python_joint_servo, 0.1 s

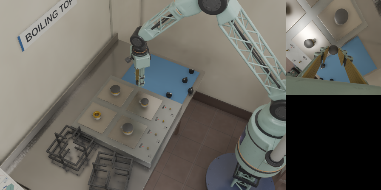R joints -3 41 101 -1 39 -40, 813 38 970, -1 -2 -100, 70 -71 1, 44. Torso joints 161. Camera 269 1171 2376, 26 -57 -78, -89 -45 3
arm.servo_j([-0.055, 0.716, 1.757, -0.026, 0.679, -0.705])
arm.gripper.move(0.044)
torso.move(0.161)

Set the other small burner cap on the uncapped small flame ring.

arm.servo_j([-0.122, 0.737, 1.687, -0.001, 0.719, -0.659])
arm.gripper.move(0.034)
